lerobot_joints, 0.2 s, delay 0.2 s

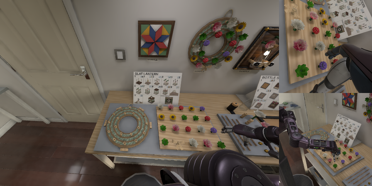R joints 101 138 -115 84 113 -55 -80, 79 -594 167, -7 -15 -99, 97 22 -10, 81, tips 13 -11 103, 20 89 104, 5 90 105, -8 33 55, -18 32 50. Torso joints 782. Base. Head -26 44. Camera 122 -40 707, 65 -31 -69, -44 -90 0
{"j1.pos": 101.2, "j2.pos": 137.5, "j3.pos": -115.1, "j4.pos": 84.3, "j5.pos": 113.3, "j6.pos": -54.9, "j7.pos": -79.8, "grip.pos": 100, "thumb_x.pos": 12.7, "thumb_y.pos": -10.6, "thumb_z.pos": 103.2, "index_x.pos": 19.7, "index_y.pos": 89.0, "index_z.pos": 104.3, "middle_x.pos": 5.3, "middle_y.pos": 89.6, "middle_z.pos": 105.3, "ring_x.pos": -8.3, "ring_y.pos": 33.5, "ring_z.pos": 55.3, "little_x.pos": -18.2, "little_y.pos": 32.3, "little_z.pos": 50.0, "t1.pos": 781.8, "forward.pos": 0.0, "left.pos": 0.0, "turn_left.pos": 0.0, "pan.pos": -25.9, "tilt.pos": 44.0}

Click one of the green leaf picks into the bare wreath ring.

{"j1.pos": 103.0, "j2.pos": 138.2, "j3.pos": -116.0, "j4.pos": 80.5, "j5.pos": 120.6, "j6.pos": -56.8, "j7.pos": -76.9, "grip.pos": 100, "thumb_x.pos": 12.5, "thumb_y.pos": -10.3, "thumb_z.pos": 103.3, "index_x.pos": 19.2, "index_y.pos": 89.0, "index_z.pos": 104.3, "middle_x.pos": 4.8, "middle_y.pos": 89.6, "middle_z.pos": 105.3, "ring_x.pos": -8.4, "ring_y.pos": 33.5, "ring_z.pos": 55.2, "little_x.pos": -18.1, "little_y.pos": 32.3, "little_z.pos": 49.9, "t1.pos": 782.9, "forward.pos": 0.0, "left.pos": 0.0, "turn_left.pos": 0.0, "pan.pos": -25.8, "tilt.pos": 44.0}
